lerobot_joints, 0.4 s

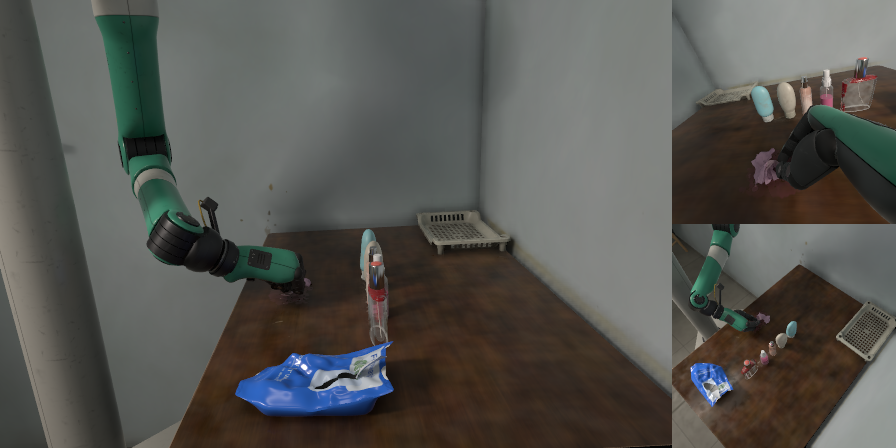R joints 109 -31 109 55 -86 -45, 239 -176 20, 57 37 -73, 55 -84 1, 0, tips 22 47 152, 25 66 154, 9 56 79. Camera -293 -857 385, 68 69 -27, 70 -71 -5
{"j1.pos": 108.7, "j2.pos": -30.7, "j3.pos": 109.4, "j4.pos": 54.6, "j5.pos": -86.5, "j6.pos": -44.5, "grip.pos": 0, "thumb_x.pos": 21.5, "thumb_y.pos": 46.7, "thumb_z.pos": 152.1, "index_x.pos": 25.0, "index_y.pos": 66.0, "index_z.pos": 154.0, "middle_x.pos": 8.8, "middle_y.pos": 55.7, "middle_z.pos": 78.6}

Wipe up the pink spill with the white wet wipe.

{"j1.pos": 105.4, "j2.pos": -31.7, "j3.pos": 109.9, "j4.pos": 54.9, "j5.pos": -83.7, "j6.pos": -43.1, "grip.pos": 0, "thumb_x.pos": 22.5, "thumb_y.pos": 53.6, "thumb_z.pos": 150.1, "index_x.pos": 26.0, "index_y.pos": 60.1, "index_z.pos": 151.9, "middle_x.pos": 8.7, "middle_y.pos": 55.7, "middle_z.pos": 78.5}
